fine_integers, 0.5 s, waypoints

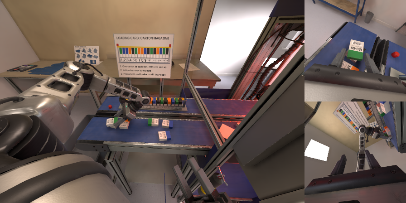R 252 43 1054, 47 84 26, -24 40 -88, 57. L 306 444 936, -62 50 -60, 63 77 0, 56. Base. Head 36 38. Camera 110 51 1373, 64 46 -61, 59 -81 0
25231,4335,105443,-11736,5865,-757,5703,30587,44441,93564,-7544,-21081,-3724,5601,0,0,0,6280,6622

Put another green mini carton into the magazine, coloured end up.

25232,4340,105450,-11734,5863,-757,5703,30636,44384,95049,-7551,-21089,-3721,3828,-21,1,-1,6263,6622
